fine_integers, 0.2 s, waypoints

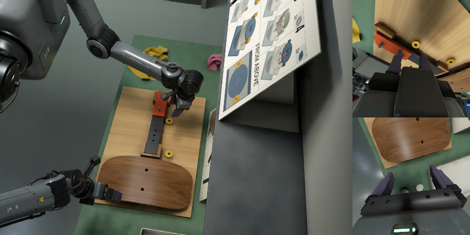R 262 -287 174, 31 27 -91, 95 -11 29, 94. L 430 147 110, -29 8 -95, 34 -92 -18, 46. Base. Camera 516 -752 1349, -5 57 -82, 99 15 5
26182,-28669,17426,22329,20943,6575,9400,42970,14722,11003,-29314,-5534,4121,4626,0,0,0

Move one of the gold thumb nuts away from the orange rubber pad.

26181,-28661,17428,22336,20952,6578,9400,44325,13916,9540,-30716,-49,5984,4926,-41,31,0
